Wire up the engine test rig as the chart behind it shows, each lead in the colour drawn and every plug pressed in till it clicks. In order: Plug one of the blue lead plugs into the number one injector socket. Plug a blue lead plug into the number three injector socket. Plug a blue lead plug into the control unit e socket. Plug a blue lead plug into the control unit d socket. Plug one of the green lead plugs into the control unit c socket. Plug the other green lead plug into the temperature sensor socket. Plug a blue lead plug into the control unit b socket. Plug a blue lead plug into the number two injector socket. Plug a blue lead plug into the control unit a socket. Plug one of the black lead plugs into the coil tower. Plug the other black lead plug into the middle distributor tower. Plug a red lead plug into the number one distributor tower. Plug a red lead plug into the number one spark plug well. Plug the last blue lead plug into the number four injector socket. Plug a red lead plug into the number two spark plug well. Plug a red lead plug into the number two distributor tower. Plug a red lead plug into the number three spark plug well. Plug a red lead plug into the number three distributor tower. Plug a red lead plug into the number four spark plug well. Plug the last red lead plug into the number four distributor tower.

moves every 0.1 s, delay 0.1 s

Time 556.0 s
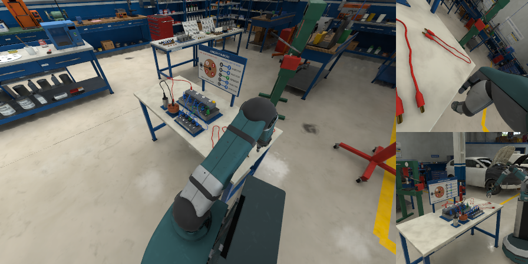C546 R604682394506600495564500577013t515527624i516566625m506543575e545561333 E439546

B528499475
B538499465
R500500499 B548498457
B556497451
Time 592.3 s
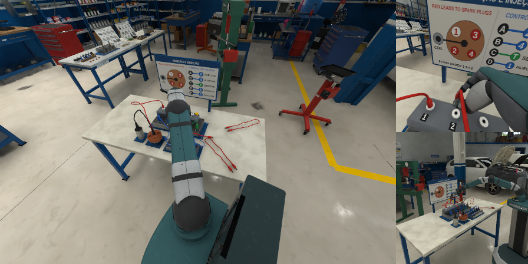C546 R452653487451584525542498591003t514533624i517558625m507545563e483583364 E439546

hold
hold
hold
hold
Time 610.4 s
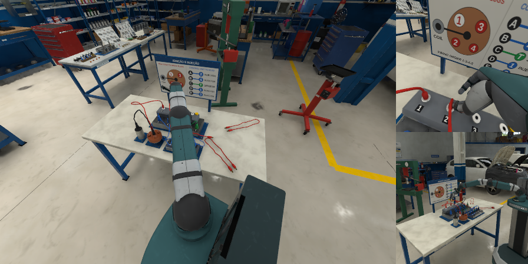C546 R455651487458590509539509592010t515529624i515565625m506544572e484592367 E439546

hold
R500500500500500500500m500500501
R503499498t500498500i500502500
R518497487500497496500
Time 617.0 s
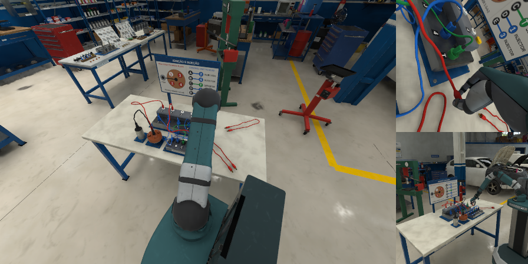C546 R525688436522597493487510599003t515533624i516558625m506545562e511567355 E439546

R499482500
R499483500
R499489500
hold
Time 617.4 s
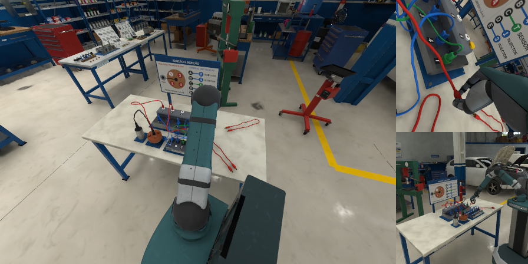C546 R525680436522597493487510599003t515533624i516558625m506545562e510562352 E439546

hold
hold
hold
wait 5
R501488494504507504500
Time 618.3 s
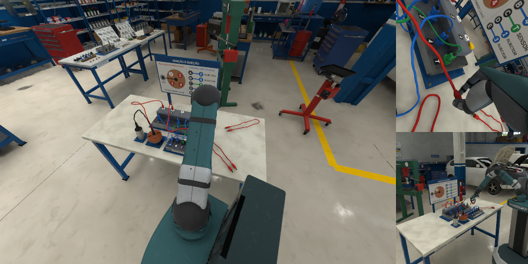C546 R525680436522597493487510599003t515533624i516558625m506545562e510562352 E439546

R502476489508514508500
R502469486510518510500
R503471485510518510500
R503474486510517511500
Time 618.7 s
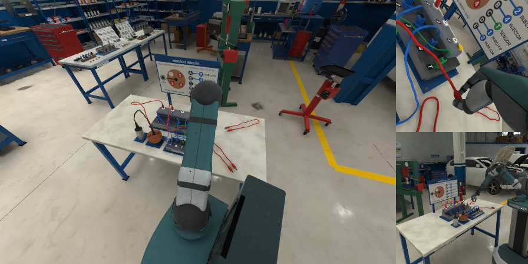C546 R525671432511599500506499600003t515533624i516558625m506545562e509552344 E439546

R503478485510517511500
R503484485510517512500
R503491485510516512500
R503496486510516512500
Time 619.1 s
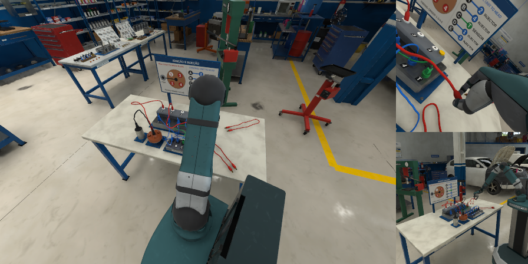C546 R525663426497599514531488594003t515533624i516558625m506545562e509546336 E439546

R503497486511516513500
R502498485511515513500
R502498485511514513500
R502498485511514513500
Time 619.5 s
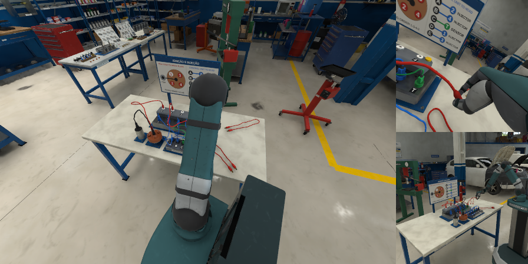C546 R526662421484594531553481583003t515533624i516558625m506545562e510544333 E439546

R503498485512514514500
R502499484512514514500
R502499484512513514500
R502499485512512514500
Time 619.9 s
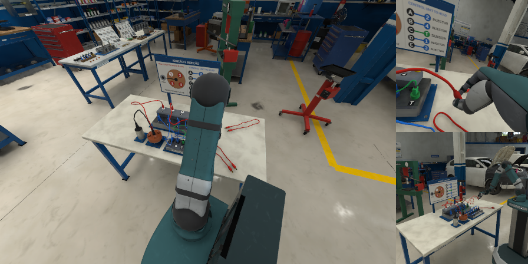C546 R526660416476584548570481569003t515533624i516558625m506545562e511544332 E439546

R502499485512512515500
R501499485513511515500t503516495
R501499485513511516500
R501500485513510516500
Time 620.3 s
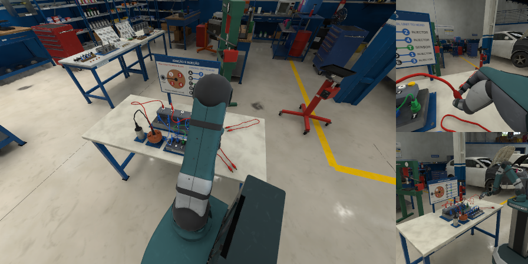C546 R526659411470568567584486553003t515533624i516558625m506545562e512545334 E439546

R501500486513509515500
R501500491509506509500
hold
hold
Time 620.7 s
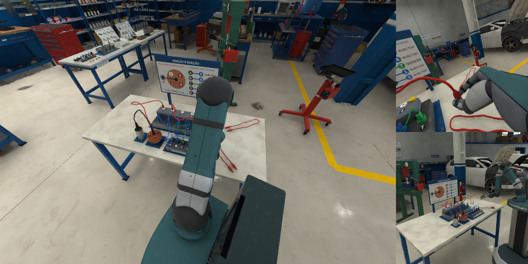C546 R527658406467550580591495540004t516533624i516558625m506545562e514549338 E439546

R500500500500500500500
hold
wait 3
B501500503
B504500512
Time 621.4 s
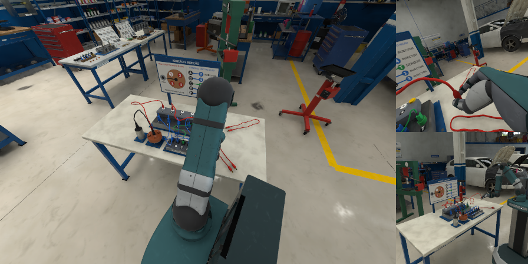C546 R527658406467549581592496540004t516533624i516558625m506545562e515549338 E439546

B510500526
R498500501 B516501540
B521501553
B524501564
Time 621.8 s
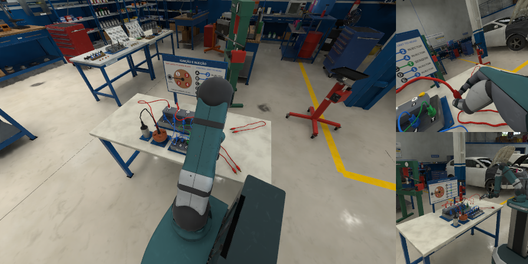C546 R526658406467549581591496540004t516533624i516558625m506545562e512549339 E439546

B527502572
R499500500500500500500 B529502578
R498500500 B530502579
B530502577
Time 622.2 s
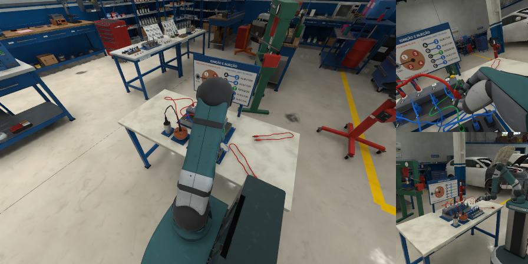C546 R526658406467549580591496540004t516533624i516558625m506545562e511549339 E439546

B529502574
B526502567
B522501557
B517501545
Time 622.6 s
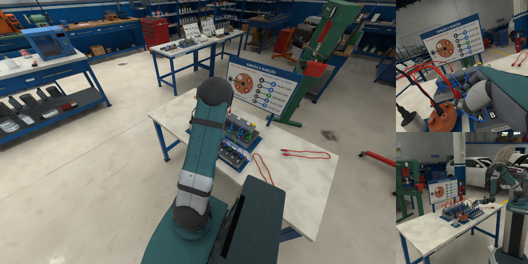C546 R527658406467549580591496540004t517533624i516558625m506545562e513549339 E439546

R501499499 B512501531
B507500517
R502500500
hold
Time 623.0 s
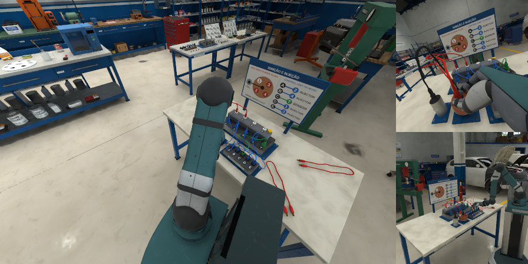C546 R527658406467549581591496540004t517533624i516558625m506545562e515549338 E439546

hold
hold
hold
hold
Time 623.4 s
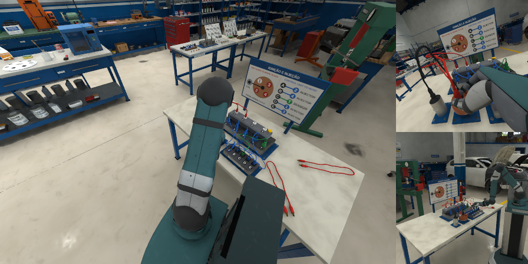C546 R527658406467549581592496540004t517533624i516558625m506545562e515549338 E439546

Rt500517494i502485494
hold
hold
hold
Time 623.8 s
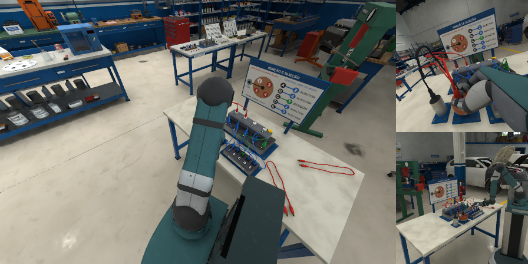C546 R527658406467549581592496540003t517533624i516558625m506545562e515549338 E439546

hold
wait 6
Rt499516494
hold
hold
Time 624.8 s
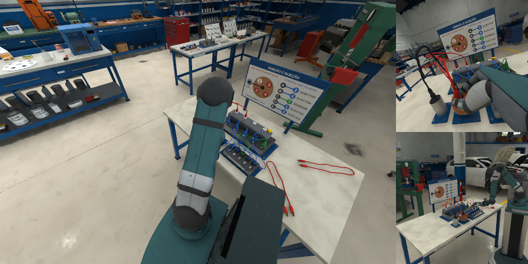C546 R527658406467549581592496540003t516533624i516558625m506545562e515549338 E439546

hold
hold
hold
hold
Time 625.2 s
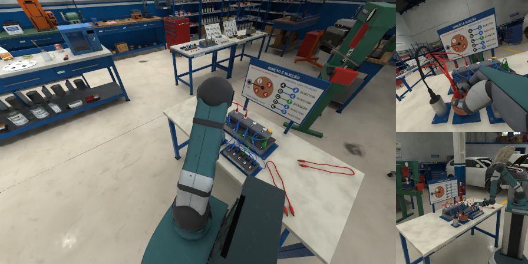C546 R527658406467549581592496540003t516533624i516558625m506545562e515549338 E439546

hold
hold
hold
hold
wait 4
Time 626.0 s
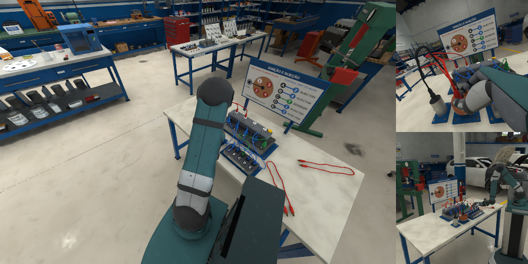C546 R527658406467549581592496540003t515533624i516558625m506545562e515549338 E439546

hold
hold
hold
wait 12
R522500495501505500500
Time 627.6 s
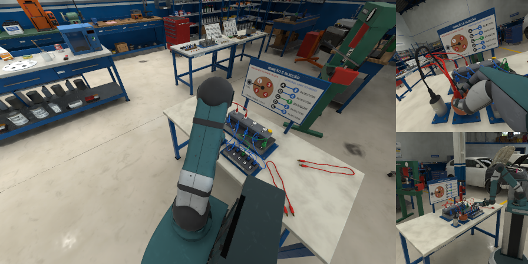C546 R527658406467549581592496540003t515533624i516558625m506545562e515549338 E439546

R543500489501511500500
R554501484502513500500
R555501482502513499500
R554501479502514499500
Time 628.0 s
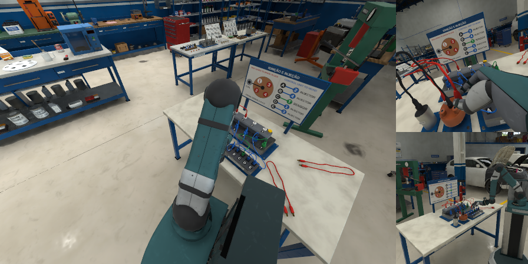C546 R540658402477548584596495529003t515533624i516558625m506545562e520550337 E439546

R554500477501514499500
R553500473501514499500
R552500471502514499500
R550501469502514499500
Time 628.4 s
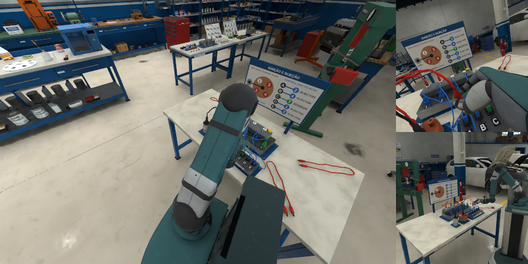C546 R565658392496546589599493509003t515533623i516558625m506545562e533552332 E439546

R549501467501514499500
R547501464501514499500
R543500464501513499500
R528500475501509499500
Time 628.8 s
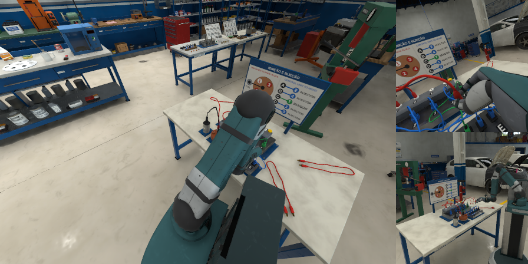C546 R582659381510545589599492492003t514533623i516558625m506545562e540553327 E439546

R512500489
Rt503516495
R501500499
hold
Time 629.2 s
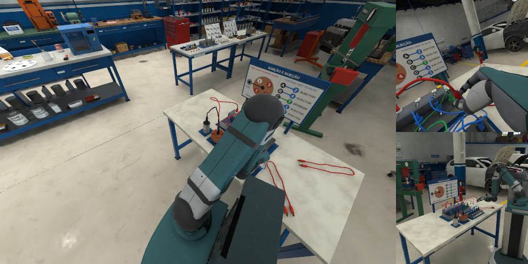C546 R589659375517544588598492485003t514533623i516558625m506545562e543553324 E439546

hold
hold
hold
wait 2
B504500497
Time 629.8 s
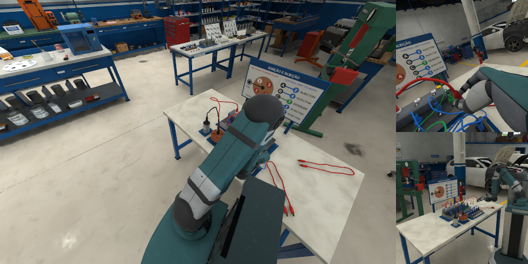C546 R589659375518544588598492484003t514533624i516558625m506545562e543553324 E439546

B512500493
B521500487
B529500482
B537499477
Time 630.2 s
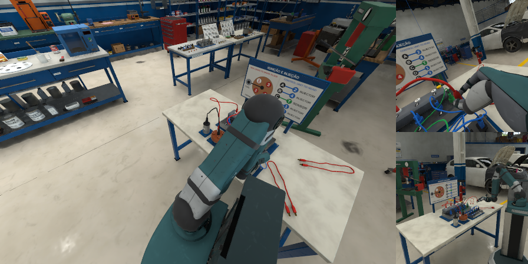C546 R589659375518544588598492485003t514533624i516558625m506545562e544553324 E439546

B545499472
R500500500t504517495 B552499468
R500500500 B559498464
B564498459
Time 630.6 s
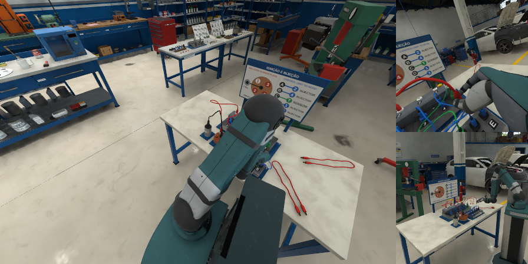C546 R589659375518544588598492484003t515533624i516558625m506545562e543553324 E439546

B568498458
B571497455
B574497452
B575497453
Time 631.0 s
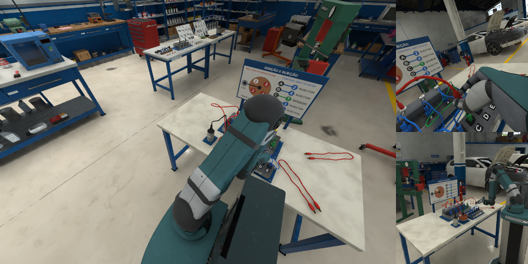C546 R590659375518544588598492484003t516533624i516558625m506545562e546553323 E439546

B575497453
B574497452
B572497454
B569497456
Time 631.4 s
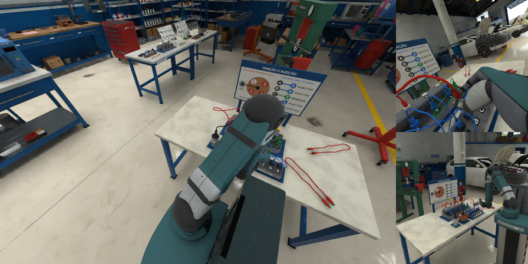C546 R590659375518544588598492484003t516533624i516558625m506545562e544553324 E439546

B566497458
B561497462
B556498466
B549498471
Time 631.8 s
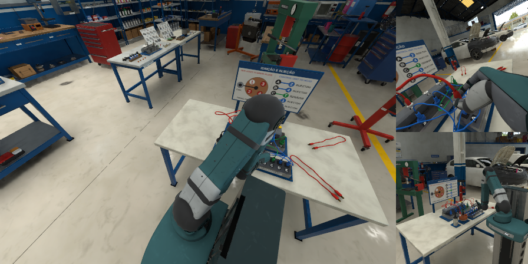C546 R590659374518544588598492484003t516533624i516558625m506545562e546553323 E439546

B541499475
B532499480
R501500500 B524499485
B516499490
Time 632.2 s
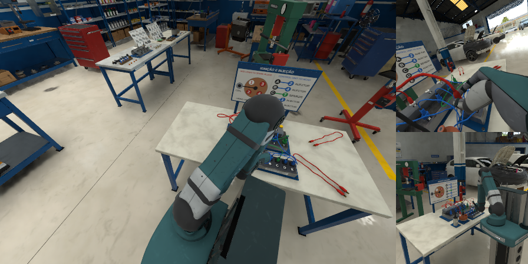C546 R590659374518544588598492484003t516533624i516558625m506545562e544553324 E439546

B508499496
R500500500
hold
hold
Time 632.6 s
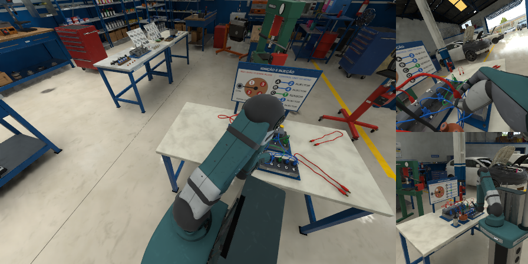C546 R589659375518544588598492484003t516533624i516558625m506545562e543553324 E439546

hold
B500500500
hold
hold
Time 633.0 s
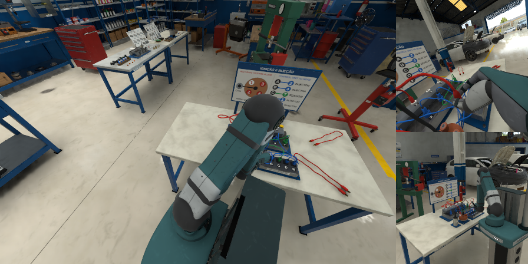C546 R589659375518544588598492484003t516533624i516558625m506545562e543553324 E439546

hold
hold
hold
hold
hold
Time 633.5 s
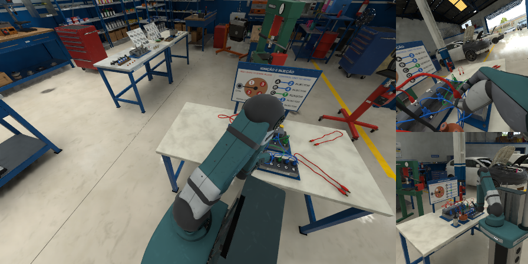C546 R589659375518544588598492484003t516533624i516558625m506545562e543553324 E439546

hold
hold
hold
hold
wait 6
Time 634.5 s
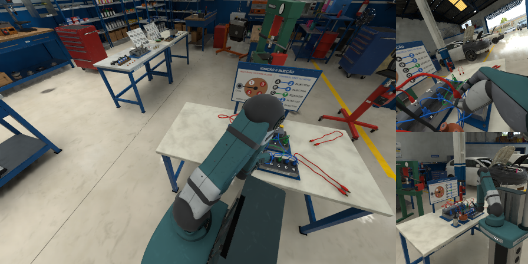C546 R589659375518544588598492484003t516533624i516558625m506545562e543553324 E439546

hold
hold
Rt501517494i503485495
hold
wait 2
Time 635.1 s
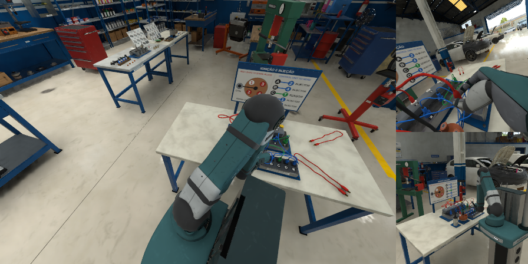C546 R589659375518544588598492484003t515534624i517558626m506545562e543553324 E439546

hold
hold
hold
hold
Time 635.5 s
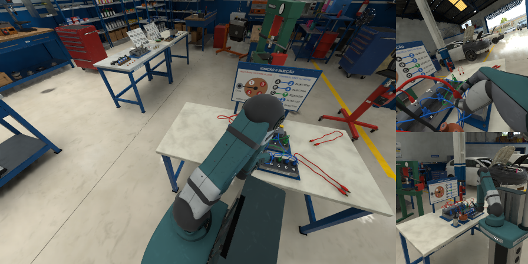C546 R589659375518544588598492484003t515534624i517559626m506545562e543553324 E439546

hold
hold
Rt504516495
hold
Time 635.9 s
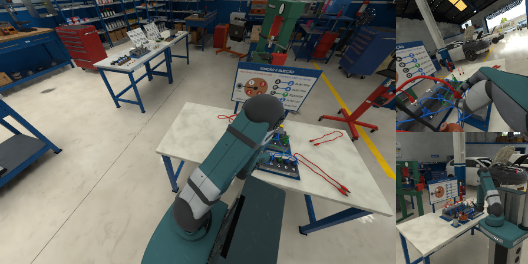C546 R589659375518544588598492484003t515534624i517559626m506545562e543553324 E439546

hold
hold
hold
hold
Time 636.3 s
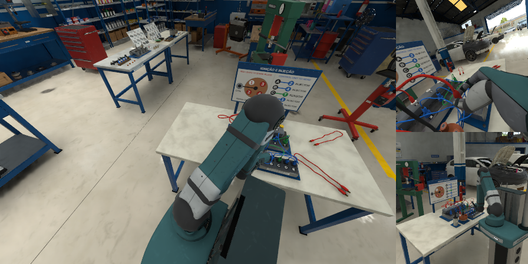C546 R589659375518544588598492484003t516534624i517559626m506545562e543553324 E439546

hold
hold
hold
hold
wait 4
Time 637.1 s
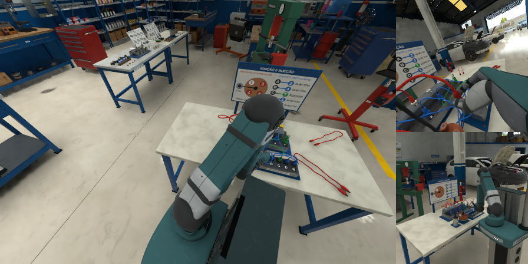C546 R589659375518544588598492484003t516534624i517559626m506545562e543553324 E439546

R487503504500497500500
R475506509501495500500
R468508512501493500500
R468509513501493500500
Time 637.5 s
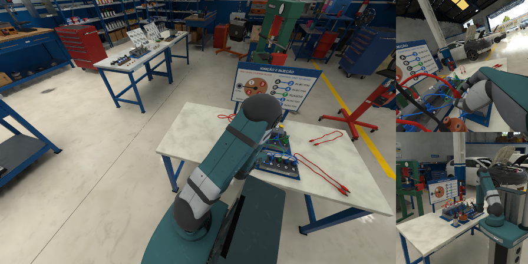C546 R583660377514543589599492489003t516534624i517559626m506545562e542555328 E439546

R470511514501493500500
R474512517502493500500t504516494
R484513519502495500500
R493513517502496500500
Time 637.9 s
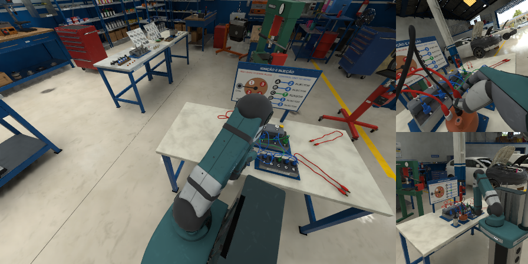C546 R572665383505542591600492498003t517534624i517559626m506545562e541561336 E439546

R498509511
hold
hold
hold
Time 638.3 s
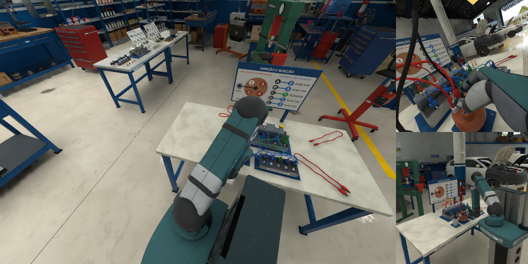C546 R571668387503540591600492501003t518534624i517559626m506545562e542563338 E439546

Rt500515495
hold
hold
hold
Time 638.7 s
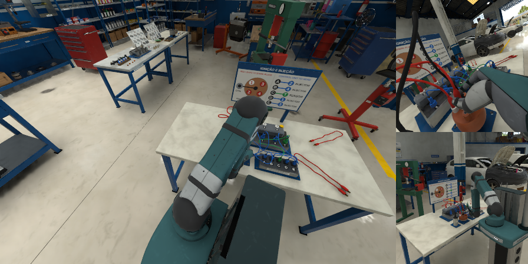C546 R571668387503540591600492501003t518534624i517559626m506545562e542563338 E439546

hold
hold
hold
hold
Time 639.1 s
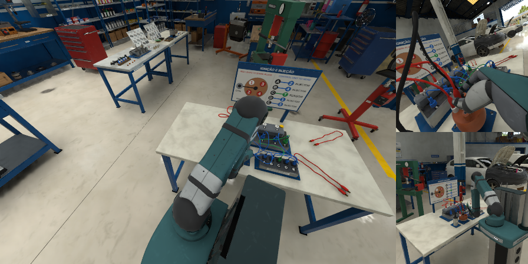C546 R571668387503540591600492501003t518534624i517559626m506545562e542563338 E439546

hold
Ri502483493
hold
hold
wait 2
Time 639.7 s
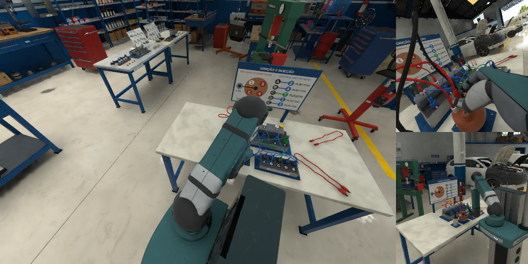C546 R571668387503540591600492501003t518534624i517558626m506545562e542563338 E439546

hold
hold
R499503499497499497500
R498506498495498495500t500516495
R498507499496498495500
